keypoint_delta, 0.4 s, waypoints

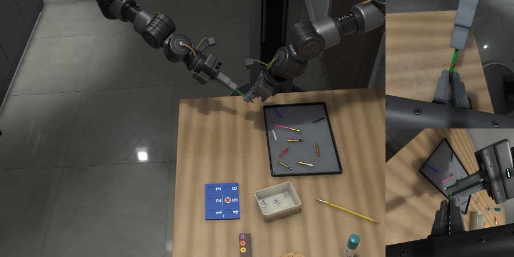R 27 958 990, 76 57 -30, 45 -80 -40, 4. L 78 986 969, -53 82 21, 37 0 93, 6. Camera 1106, -8 75 65, 99 10 0

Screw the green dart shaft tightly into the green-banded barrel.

R500499499512489509487513492 L500500500499500495503500506
